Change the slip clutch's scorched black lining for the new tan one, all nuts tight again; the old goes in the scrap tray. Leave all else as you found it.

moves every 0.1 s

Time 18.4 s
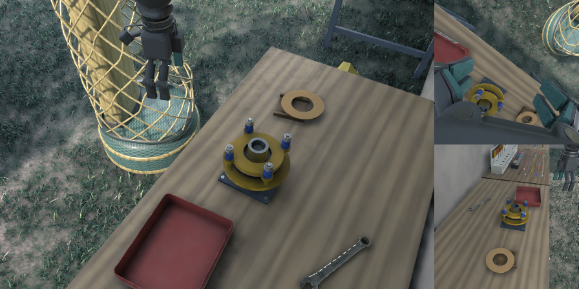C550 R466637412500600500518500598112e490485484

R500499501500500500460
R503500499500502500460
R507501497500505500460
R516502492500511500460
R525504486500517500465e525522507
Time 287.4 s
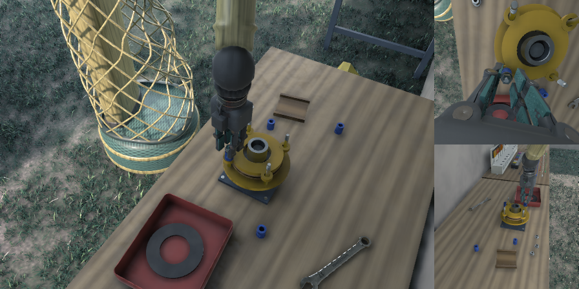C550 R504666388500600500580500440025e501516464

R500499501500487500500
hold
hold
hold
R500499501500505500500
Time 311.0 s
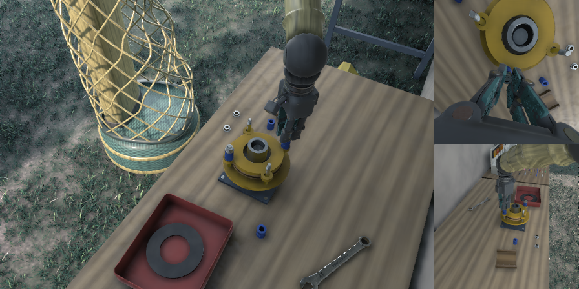C550 R541665397501600500480500598013e534559507

R500500500500552501500
R499500500500552501500
R499500500500551501500
R499500500500551501500
R500500500500552501500
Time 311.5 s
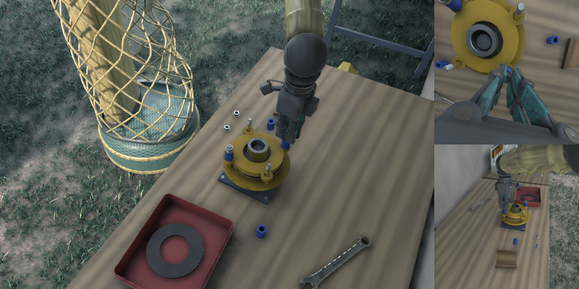C550 R541665397500600500568500573013e534563509

R500500500500544500500
R500500500500524500500
hold
hold
R499500500500500500512
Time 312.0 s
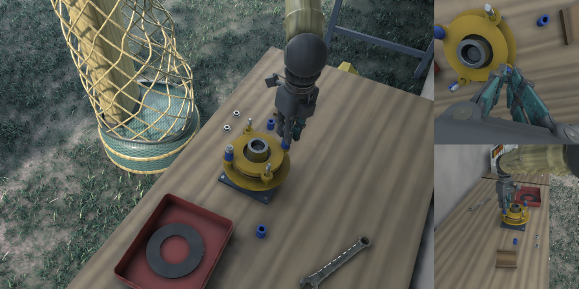C550 R541665397500600500588500548013e535564509

hold
R500500500
hold
R500499501500498500500
R500499501500482500500
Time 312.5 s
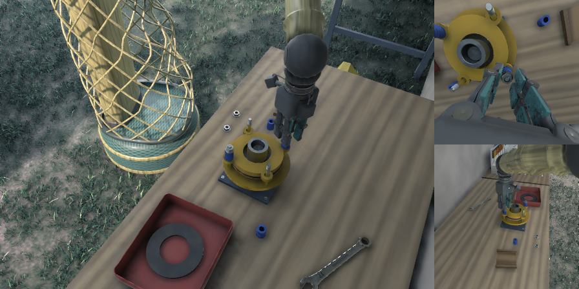C550 R541665397500600500586500552025e535564509

R500498501500463500500
R500498500500452500500
R500499500500449500500
R500499501500449500500
R499499501500449500500
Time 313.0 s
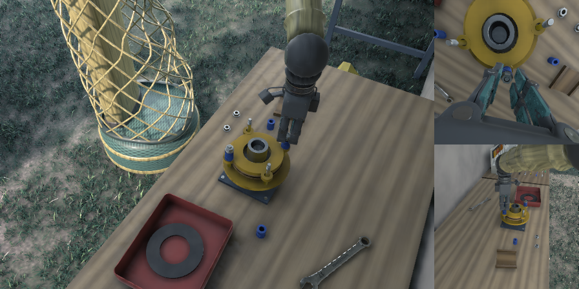C550 R541665397500600500513500599025e534561508

R499499501500449500500
R500500500500449499500
R500499500500449499500
R500499501500449500500
R500499501500448500500
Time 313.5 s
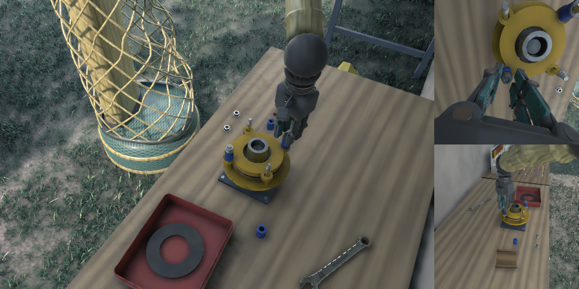C550 R541665397500600500427500568025e533557506

R500499501500447500500
R500499501500446500500
R500500500500447500500
R500499500500447499500e496486492
R499499501500447499500
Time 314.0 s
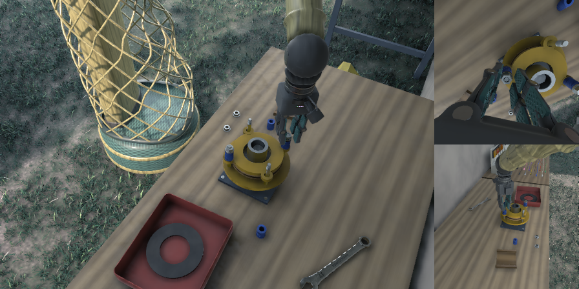C550 R541665397500600500403500476025e532552503

R499499500500446500500
R500500501500446500500
R500499501500447500500
R500499501500447500500
R499499500500447500500e493484488
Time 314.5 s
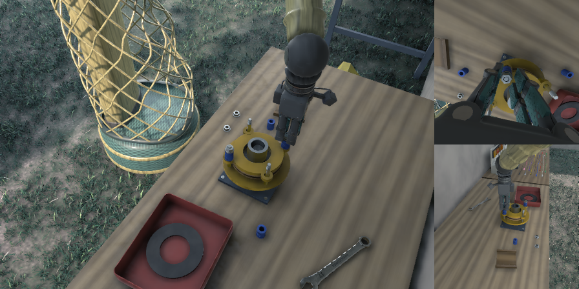C550 R541665397499600500467500406025e530545499

R500499501500447499500
R500498500500446499500
R500499500500445500500
R500499501500445500500
R500499501500445500500
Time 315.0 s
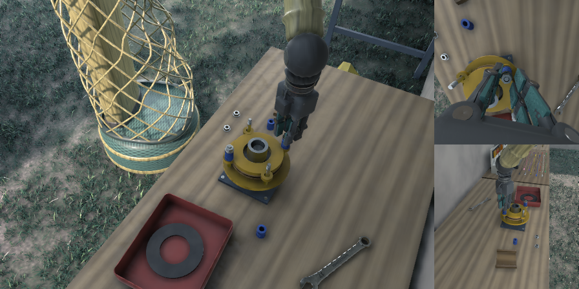C550 R541665397500600500562500422025e525536492

R500499501500451500475
R500499501500471500500
hold
hold
R500499500500507500500
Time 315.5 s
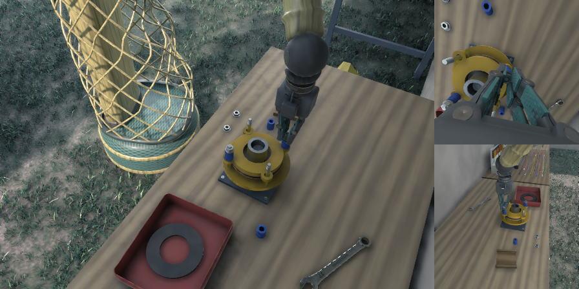C550 R541665397500600500585500448013e522532489

R500500500500528500500
R500500500500547500500
R500500500500555501500e510517514
R500500500500556501500
R499500500500555500500
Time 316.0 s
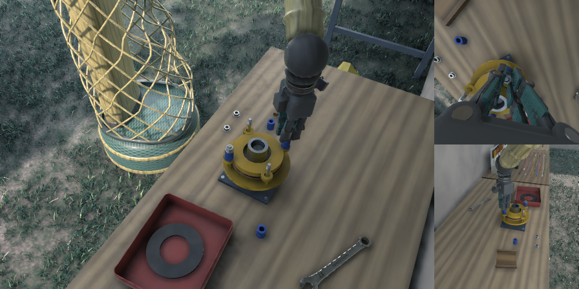C550 R541665397500600500515500401013e526539494

R499500500499554500500
R499500500500554501500
R500500500500554501500
R499500500500554501500
R500500500499553501500
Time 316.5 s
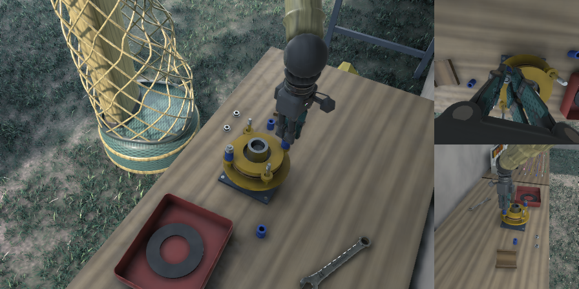C550 R541665397501600501425501434013e530547500

R500500500499553501500
R500500500500554501500
R500500500500553501500
R499500500500553501500
R499500500500553501500
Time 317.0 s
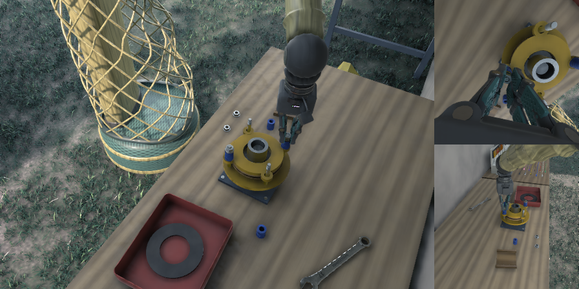C550 R541665397501600501404500527013e533554504

R500500500500554501500
R500500500500554501500
R500500500500553501500
R500500500500551501500
R500500500500551501500
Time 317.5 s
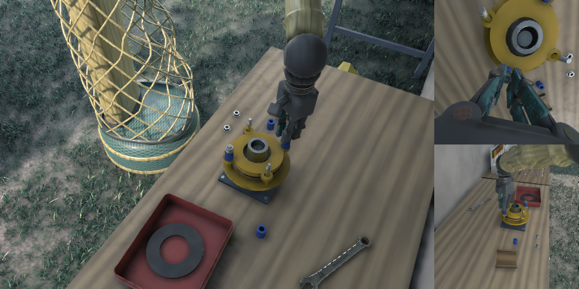C550 R541665397501600500459500591013e534559507

R500500500500551501500
R500500500500551501500
R500500500500551501500
R500500500500551501500
R500500500500551501500
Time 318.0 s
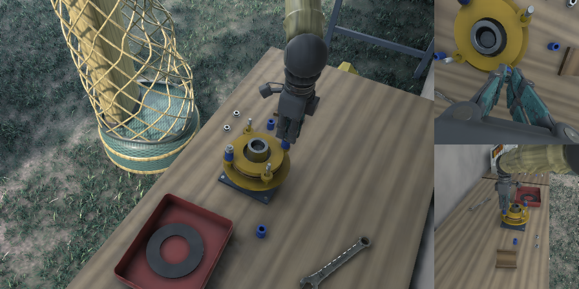C550 R541665397500600500551500586013e534563508

R500500500500551501500
R500500500500538500500
R500500500500517500500
hold
hold
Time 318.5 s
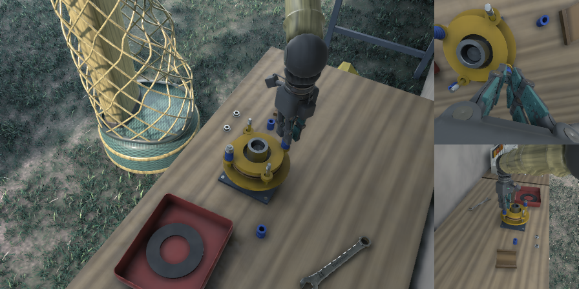C550 R541665397500600500587499548013e535565509

R500500500500500500512
hold
hold
hold
R499499501499495500500
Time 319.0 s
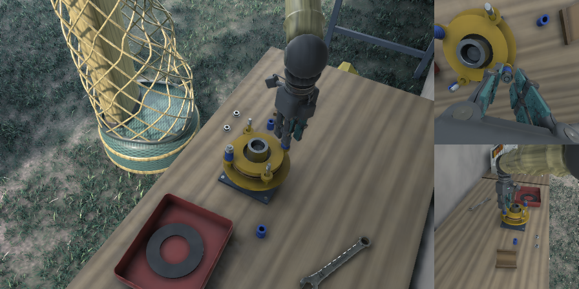C550 R541665397500600500587500549025e535565509

R499499501499477500500
R500499501500458500500
R500499501500450500500
R500499500500449500500
R500499500500449500500
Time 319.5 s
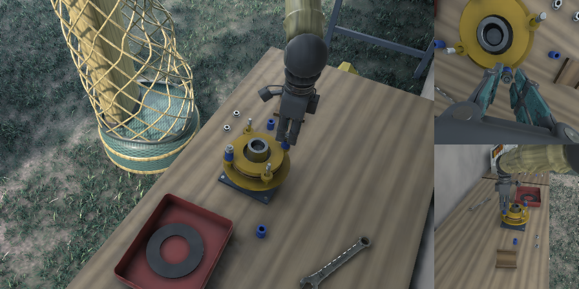C550 R541665397500600500526500596025e534562508

R500499500500449500500
R499500501500449500500
R499500501500449500500
R500499501500449500500
R500499500500448499500
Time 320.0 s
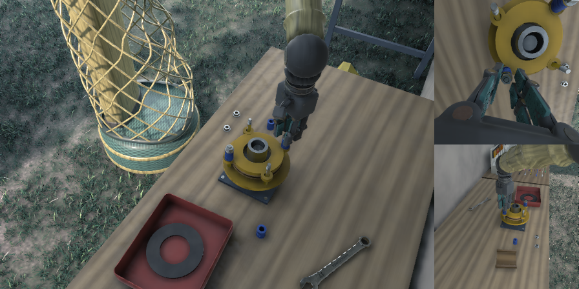C550 R541665397500600500437500577025e534559507

R500499500500447499500
R500499501500447500500e497487493
R500499501500447500500
R500499500500447500500
R499500501500447500500
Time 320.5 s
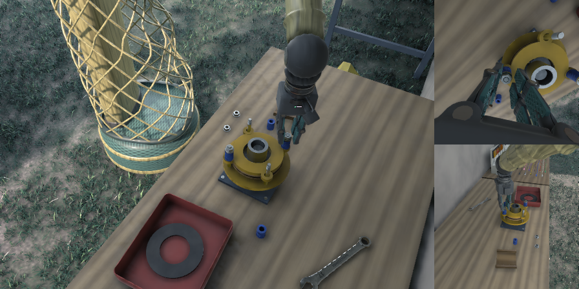C550 R541666397500600500401500490025e532553503

R500499501500447500500
R500498501500447500500
R500499501500447499500
R500500500500446499500
R500499500500446500500
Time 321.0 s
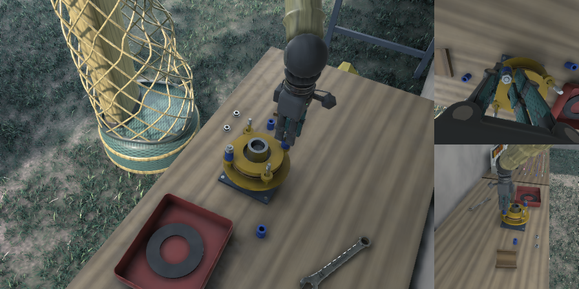C550 R541665397500600500454500411025e530546500

R499499500500447500500
R500499501500447500500
R500499501500447500500
R500499501500447500500
R500499500500446500500
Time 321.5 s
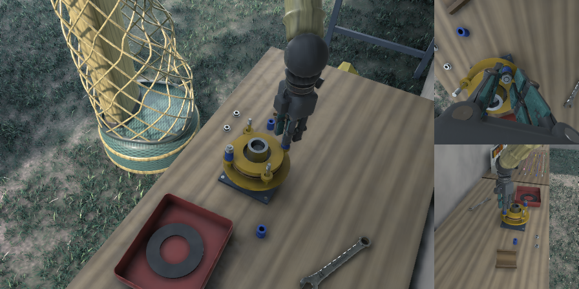C550 R541665397500600500540500408025e527539495

R499499500500445500500e488480483
R500499501501455500475
R500499501501476500500
R500500501500493500500
hold
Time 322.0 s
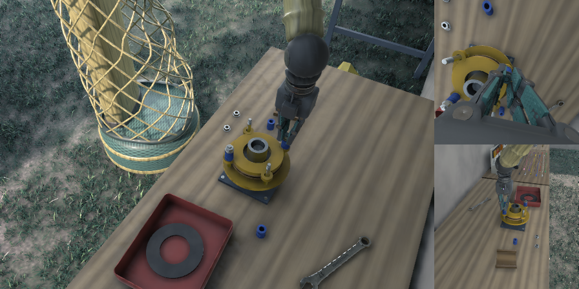C550 R541665397500600500586500449013e523532489

R500499501500511500500
R500499500500533500500
R500500500500549500500
R500500500499554500500
R499500500499554501500
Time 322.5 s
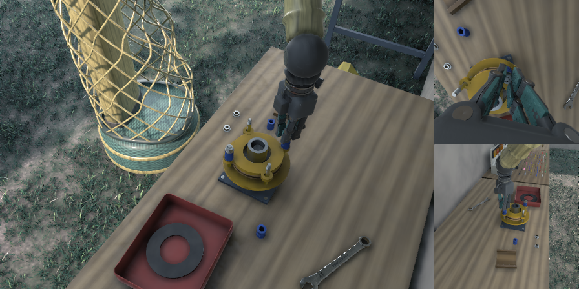C550 R541665397500600500541500409013e526538494

R499500500500554501500
R499500500500553501500
R499500500500553501500
R499500500500554501500
R500500500500554501500
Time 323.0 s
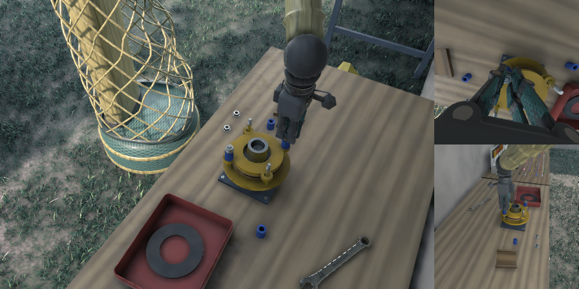C550 R541665397500600501438501422013e530547500

R500500500499553501500
R500500500499553501500
R499500500500553501500
R499500500500553501500
R499500500500553501500
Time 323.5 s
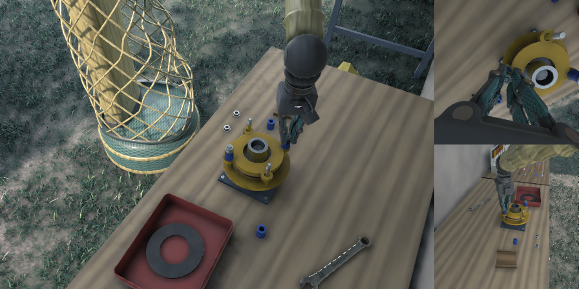C550 R541666397501600500400500509013e532554504

R500500500500553501500
R500500500500554501500
R500500500500554501500
R500500500500552501500
R500500500500551501500
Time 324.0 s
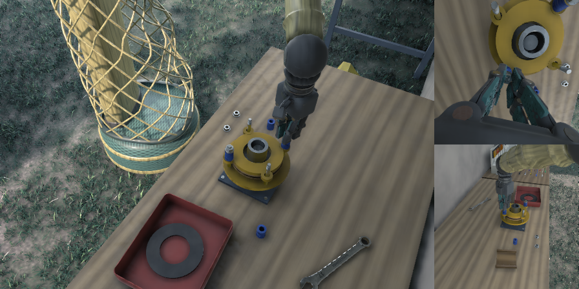C550 R541666397501600500452500588013e534559507

R500500500500551501500
R500500500500551501500
R500500500500551501500
R500500500500551501500
R500500500500552500500
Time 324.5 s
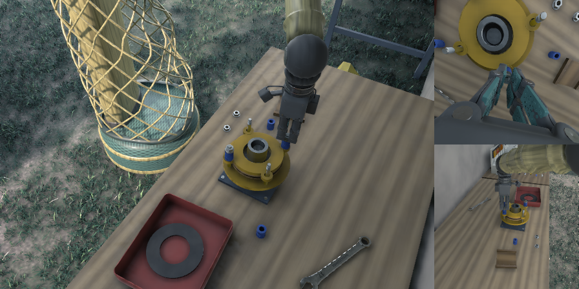C550 R541666397500600500544500590013e534563508

R500500500500551500500
R500500500500550501500
R500500500500536501500
R500500500500516500500
hold
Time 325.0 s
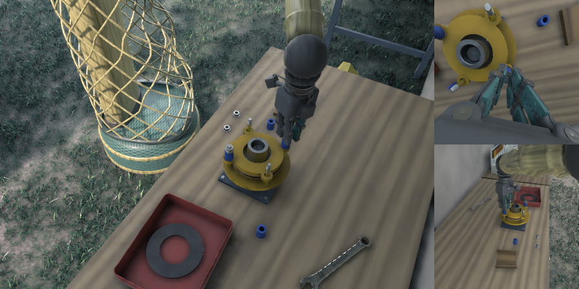C550 R541666397500600500587500549013e535565509

hold
R500499500500500500512
hold
hold
hold
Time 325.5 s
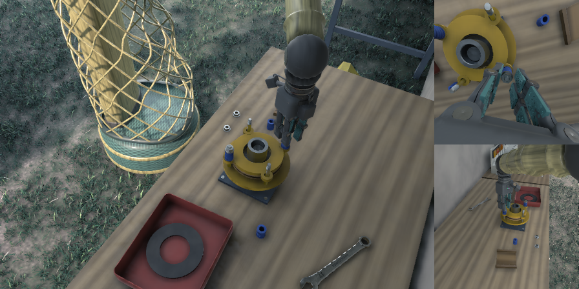C550 R541666397500600500588500548025e535565509

R499500501499493500500
R499500501500474500500
R500500501500457500500
R500499500500450500500
R500499501500450500500
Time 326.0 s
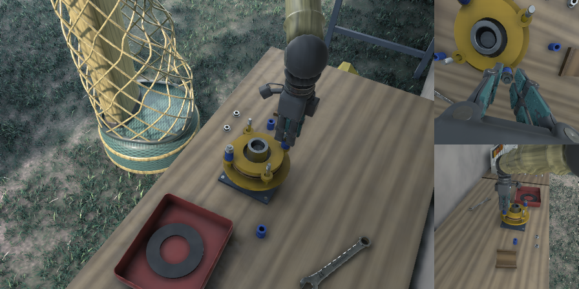C550 R541666397500600500542500591025e534564508

R500499501500449499500
R500499500500449499500
R499499500500449500500
R499499500500449500500
R500499501500449500500
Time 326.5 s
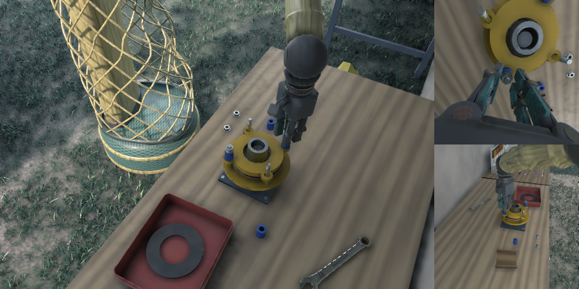C550 R541666397500600500451500587025e534560507

R500499501500448500500
R500499501500447500500
R500499500500447499500
R500500501500447499500
R500500501500447500500e497488494
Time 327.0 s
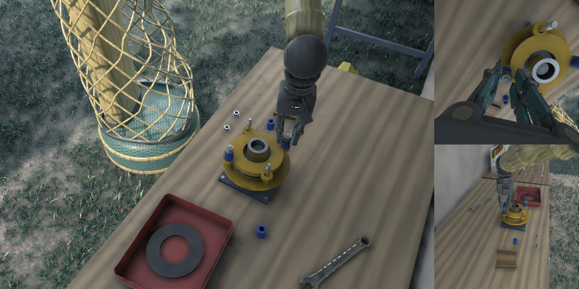C550 R541666397500600500400500508025e533555505

R500499500500447500500
R500499500500447500500
R500499501500446499500
R500499501500446499500
R499499501500447500500
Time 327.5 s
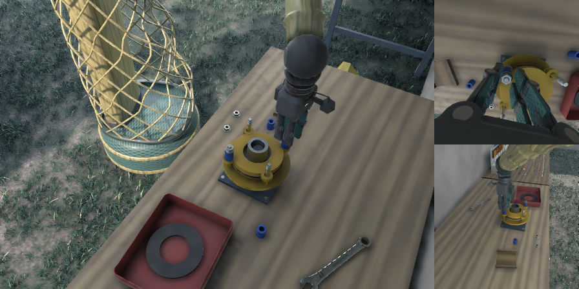C550 R541666397500600500439500421025e531549501

R499499501500447500500
R500499500500447500500
R500499500500447500500
R500499501500447500500
R500499501500447499500
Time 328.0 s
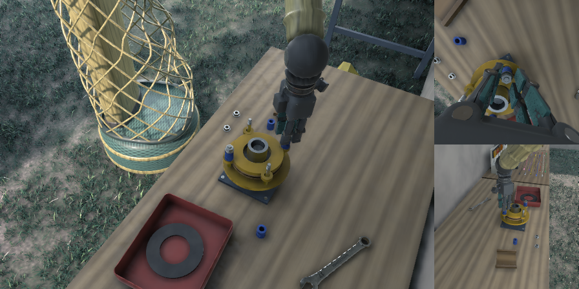C550 R541666397500600500533500406025e528542497

R500499501500446499500e490481484
R500499500500445500500
R499499500500457500475
R500499501500478500500
R500499501
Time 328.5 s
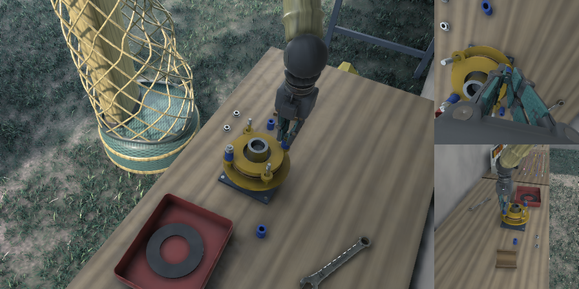C550 R541666397500600500586500449013e524534490

hold
R500499500500513500500
R500499500500535500500
R500499500500550500500
R500499500500554501500
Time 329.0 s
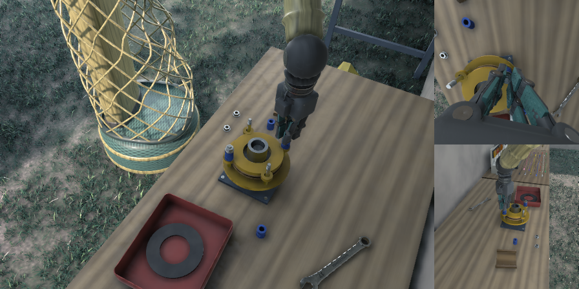C550 R541666397500600500557500418013e526538493

R499499500500554501500
R499499500500555501500
R499499500499555501500
R499499500499554501500
R499499500500554501500e505514509
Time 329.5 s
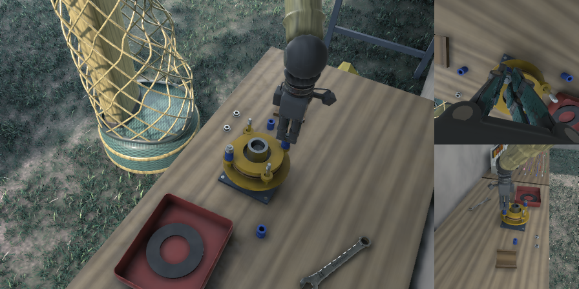C550 R541666397500600500453501412013e530547500

R500499500500554501500
R499499500500554501500
R499499500499553501500
R499499500499553501500
R500499500500554501500
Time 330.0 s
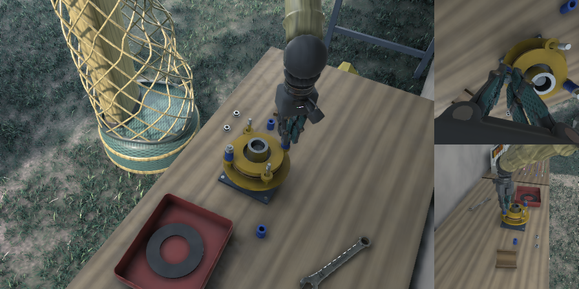C550 R541666397501600500400501491013e532553504

R500499500500554501500
R500499500500553501500
R499499500500552501500
R500499500500551501500
R500499500500551501500
